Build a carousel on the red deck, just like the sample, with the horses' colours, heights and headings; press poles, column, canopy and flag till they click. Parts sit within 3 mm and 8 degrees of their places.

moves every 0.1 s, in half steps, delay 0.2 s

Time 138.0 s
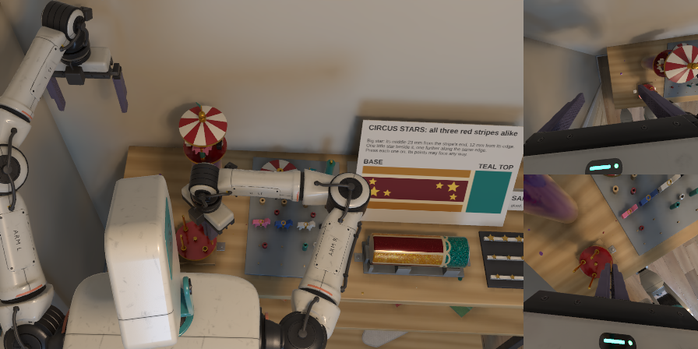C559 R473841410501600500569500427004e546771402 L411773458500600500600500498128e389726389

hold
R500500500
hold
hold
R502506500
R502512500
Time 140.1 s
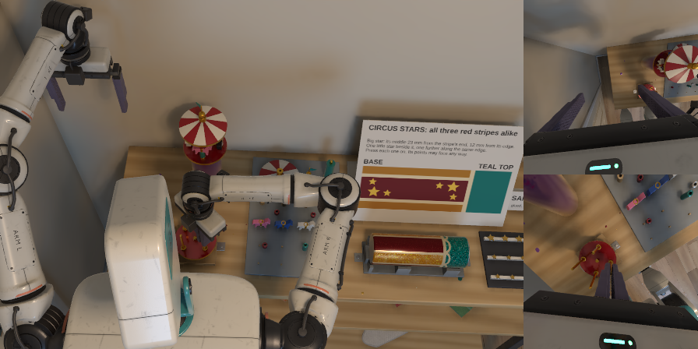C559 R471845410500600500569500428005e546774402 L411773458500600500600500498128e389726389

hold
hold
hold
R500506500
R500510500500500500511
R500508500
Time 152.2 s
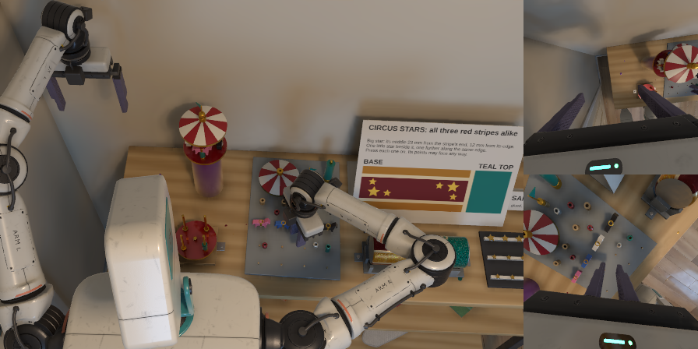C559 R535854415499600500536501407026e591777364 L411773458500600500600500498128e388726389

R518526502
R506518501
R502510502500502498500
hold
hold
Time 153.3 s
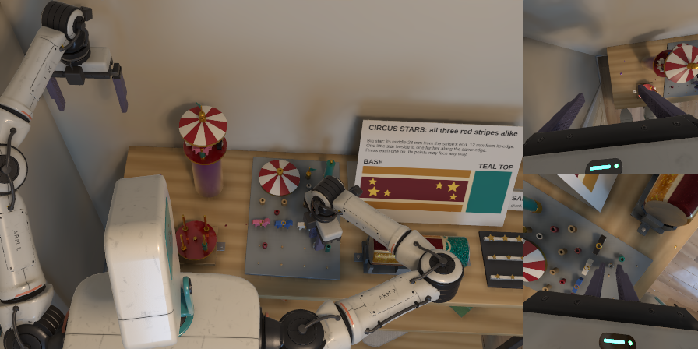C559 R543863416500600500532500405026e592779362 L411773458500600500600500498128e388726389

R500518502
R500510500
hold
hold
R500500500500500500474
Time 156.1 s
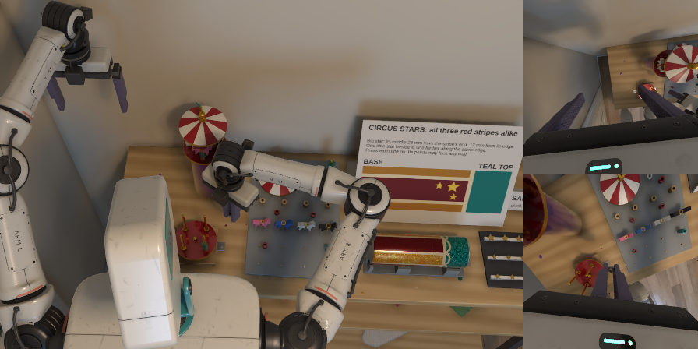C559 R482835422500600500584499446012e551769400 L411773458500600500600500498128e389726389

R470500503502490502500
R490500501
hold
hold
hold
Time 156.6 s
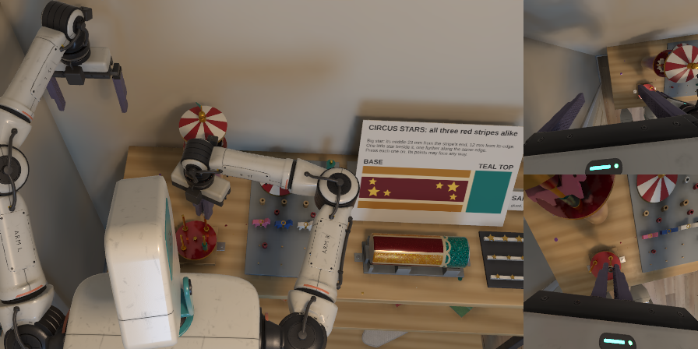C559 R471836423500600500590500456012e544769403 L411773458500600500600500498128e389726389

R500508500e496498502
R500516500e496500502
R500520500
R500522500500500500500
R500530502
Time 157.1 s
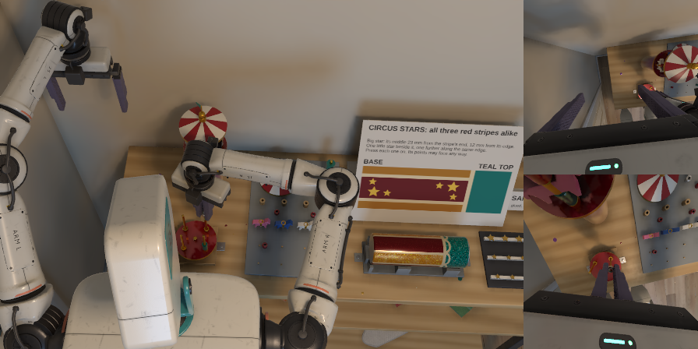C559 R471838423500600500590500456012e544769403 L411773458500600500600500498128e388726389

R500542500
R500552500
R500554500
R500548500
R498538500
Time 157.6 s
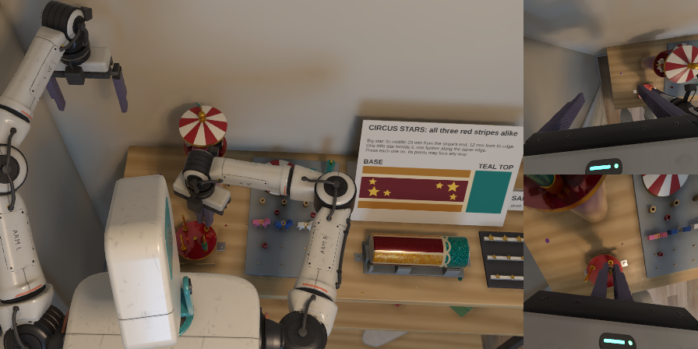C559 R471850424500600500590500456012e543775403 L411773458500600500600500498128e388726389

R500526500
R500516500500500500510
R500508500
hold
hold
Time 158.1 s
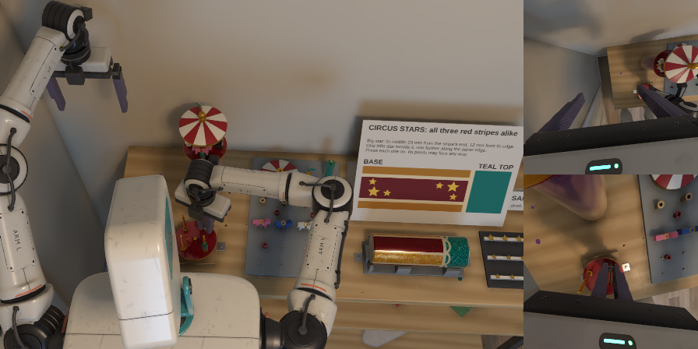C559 R471857424500600500590500456019e543779403 L411773458500600500600500498128e389726389

hold
hold
R500494500
R500482500
R500460500
R500438500500500500504
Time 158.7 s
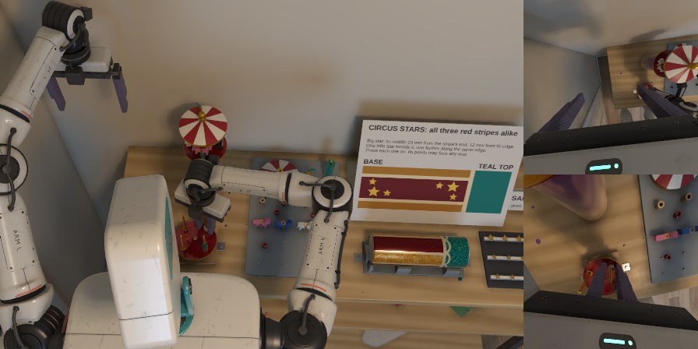C559 R471855424500600500590500456022e543778403 L411773458500600500600500498128e389726389

R500426500
R500428500
R502446500
R506468499
R524486496500496500500
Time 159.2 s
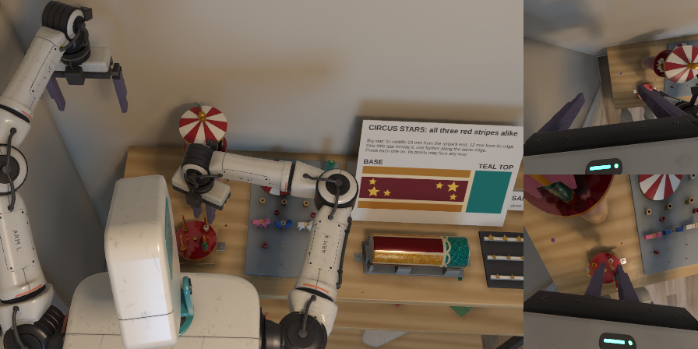C559 R471838424500600500590500456026e544770403 L411773458500600500600500498128e389726389

R547496495500494500500
R577506492500490500500
R600514488500486500500
R612522487498484500500e593508451
R614528485498484498500
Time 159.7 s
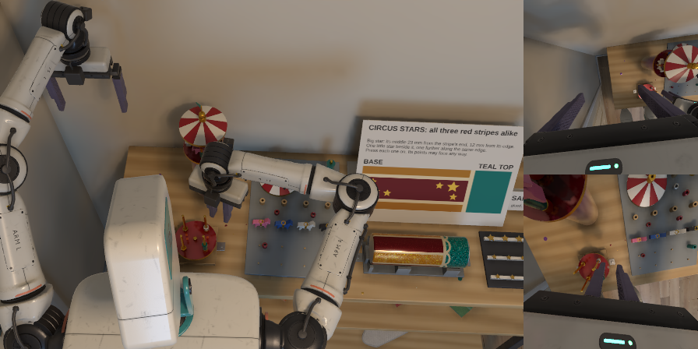C559 R487837422499600501593501463026e559770397 L411773458500600500600500498128e388726389

R614530485500484498500
R614532485500484498500
R614532487498484500500
R614532487498484500500
R614532485500484498500
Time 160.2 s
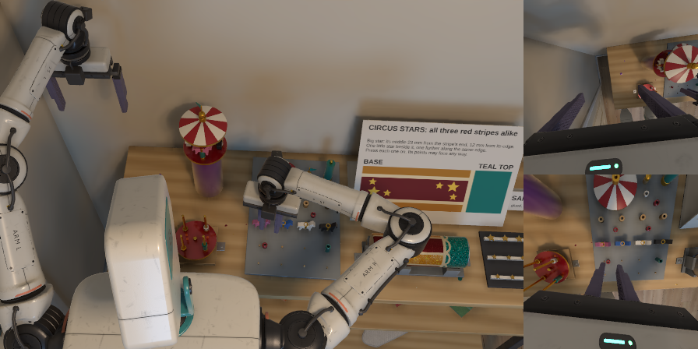C559 R518845417499600500597501478026e582774377 L411773458500600500600500498128e388726389

R614532485500484498500
R604532486500486498500
R590530489500488498500
R559528494498492498500
R532524497500496498500
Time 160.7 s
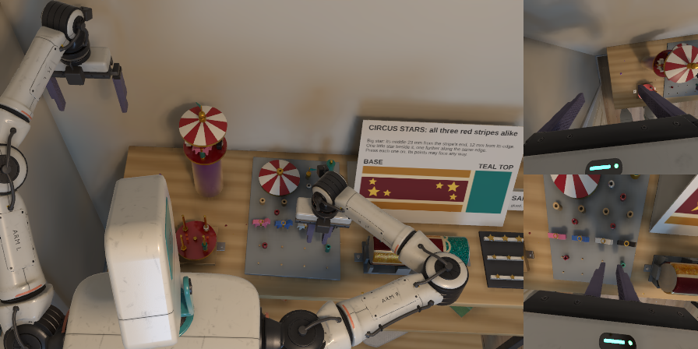C559 R547854413499600500600501491026e595777356 L411773458500600500600500498128e388726389

R512516499
R502508500500500500500
hold
hold
hold
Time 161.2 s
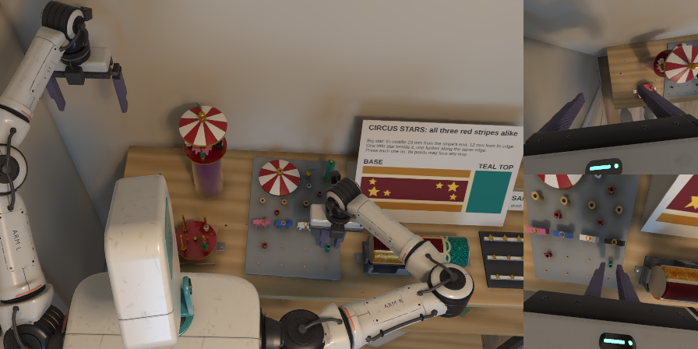C559 R551858413500600500600500493026e596778354 L411773458500600500600500498128e388726389

R500504500
R500510500e500494504
R500524500
R498532502
R498530500
R498520500
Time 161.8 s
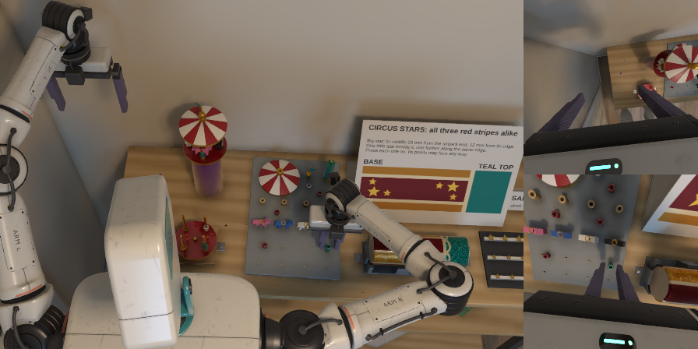C559 R551862413500600500600500493026e595778355 L411773458500600500600500498128e389726389

hold
R500502500
hold
R500500500500500500474
hold
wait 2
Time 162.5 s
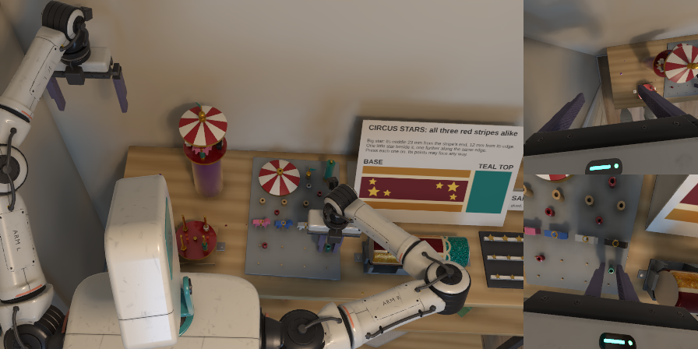C559 R551865413500600500600500493026e595779355 L411773458500600500600500498128e389726389

hold
hold
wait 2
R500494500
R500484500
R498460500
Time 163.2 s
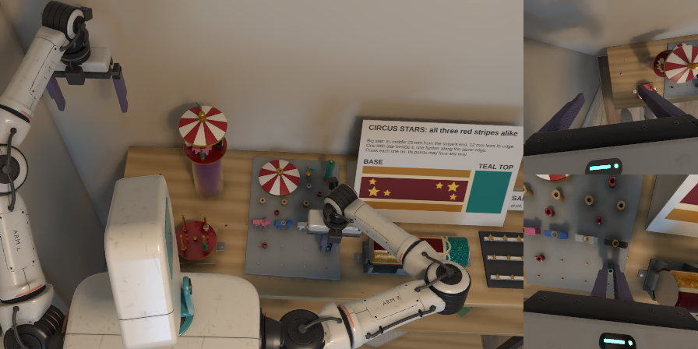C559 R551865413500600500600500493013e595779355 L411773458500600500600500498128e389726389

R494438501
R478420504
R455414506
R425414507
R403420509
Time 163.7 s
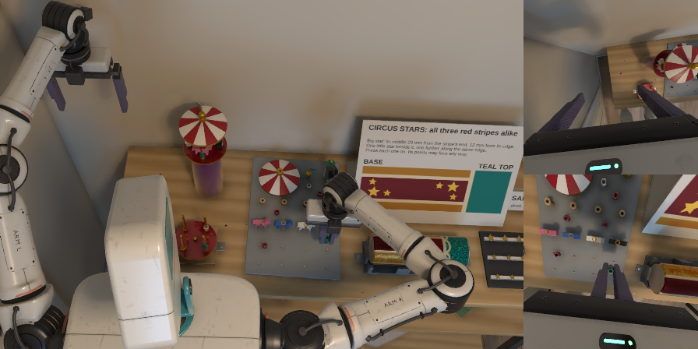C559 R546847414500600501600500493013e595775357 L411773458500600500600500498128e389726389

R392442512e452470584
R388466511
R388484511
R388496511
R388500511
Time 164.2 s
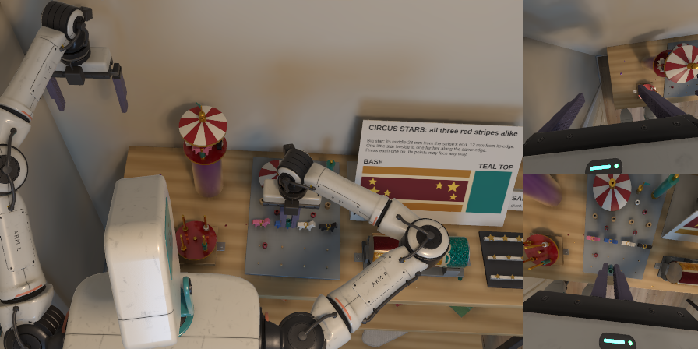C559 R517834417501600500600499493013e581769379 L411773458500600500600500498128e389726389

R388500513e419490566
R388500513
R388500511
R388502511
R390500513
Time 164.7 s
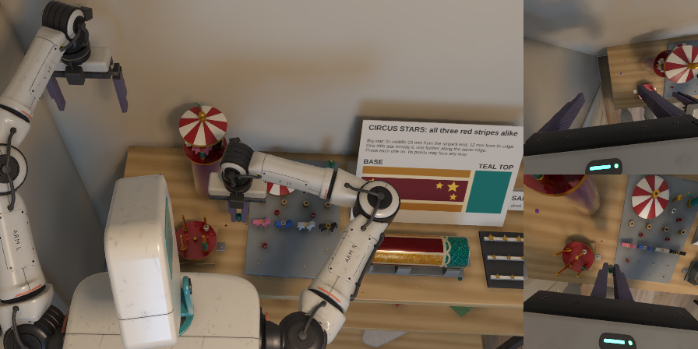C559 R487834420501600499600499493013e557767397 L411773458500600500600500498128e388726389

R394500512
R403500511
R427500509
R453502505
R480502504
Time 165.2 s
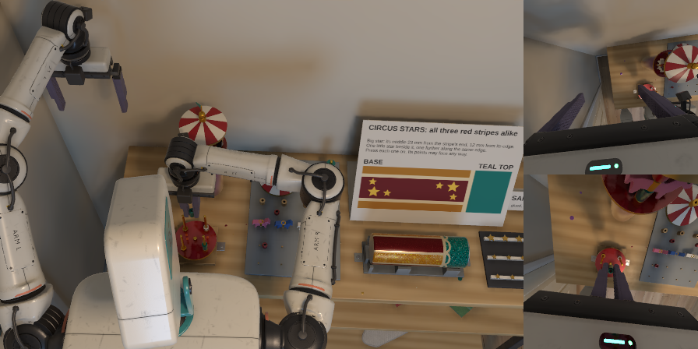C559 R460834423501600499600499493013e532767405 L411773458500600500600500498128e388726389

hold
hold
hold
R500500500
hold
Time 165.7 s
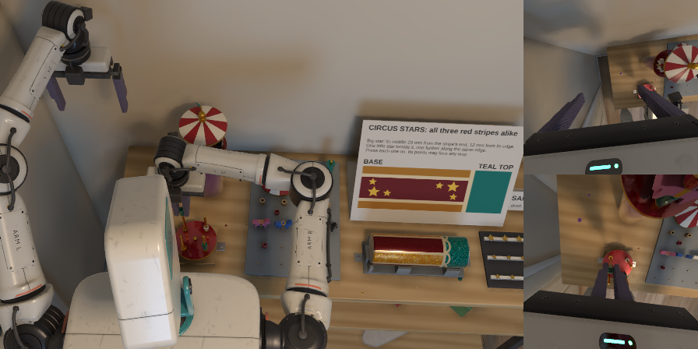C559 R457834424500600500600500493013e530767405 L411773458500600500600500498128e388726389

hold
R500506500
R500514502
R500520502
R500522500
R500530500
R500542500
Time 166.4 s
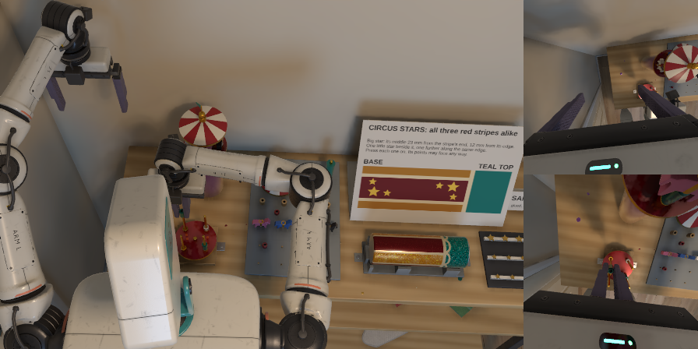C559 R457838424500600500600500493013e530769405 L411773458500600500600500498128e388726389

R500552500
R500554500
R500548500
R500538500
R500526500
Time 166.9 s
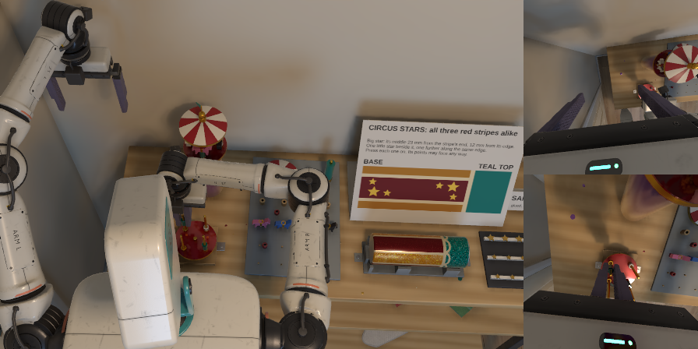C559 R457851424500600500600500493013e530776405 L411773458500600500600500498128e388726389

R500516500500500500510
R500508500500500500509
R500502500
hold
hold
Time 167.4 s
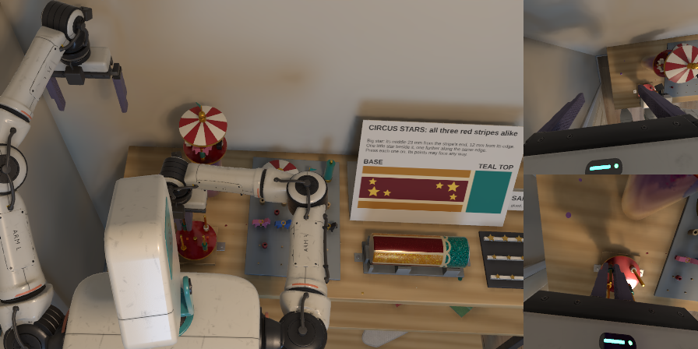C559 R457855424500600500600500493023e530778405 L411773458500600500600500498128e388726389

hold
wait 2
R500492500
R500482500
R500460500
R500440500500500500504e500464500
